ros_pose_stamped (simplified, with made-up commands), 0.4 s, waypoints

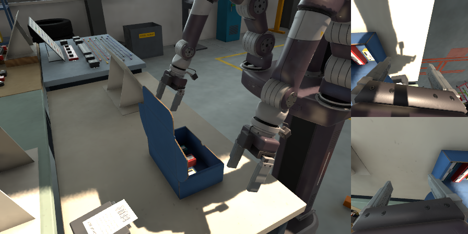R 479 -234 942, 40 -4 -92, -20 97 -13, 94. L 480 237 943, 40 5 -91, 19 97 13, 94. Base. Camera 834 581 1404, -37 -77 -52, -89 45 -3
right_pose: {position: {x: 0.4790, y: -0.2339, z: 0.9422}, orientation: {x: -0.110, y: 0.973, z: -0.045, w: 0.198}}
right_gripper: {position: 0.0940}
left_pose: {position: {x: 0.4805, y: 0.2374, z: 0.9426}, orientation: {x: 0.107, y: 0.973, z: 0.046, w: 0.201}}
left_gripper: {position: 0.0940}
base: {forward: 0.0000, left: 0.0000, turn_left: 0.000}

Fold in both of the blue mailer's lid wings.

right_pose: {position: {x: 0.5108, y: -0.2445, z: 0.9596}, orientation: {x: -0.220, y: 0.913, z: -0.090, w: 0.333}}
right_gripper: {position: 0.0600}
left_pose: {position: {x: 0.5123, y: 0.2479, z: 0.9599}, orientation: {x: 0.209, y: 0.913, z: 0.091, w: 0.337}}
left_gripper: {position: 0.0600}
base: {forward: 0.0001, left: 0.0000, turn_left: 0.000}
